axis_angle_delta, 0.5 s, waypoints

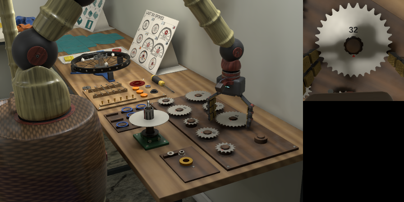R 680 22 821, -1 0 -100, 58 -81 -1, 132. Camera -1 -1190 1487, 28 88 -38, 94 -32 -6

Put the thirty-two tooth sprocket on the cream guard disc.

position: 0.1 0.0 0.0; rotation: -0.90 0.40 0.15 0.2; gripper: 12.3
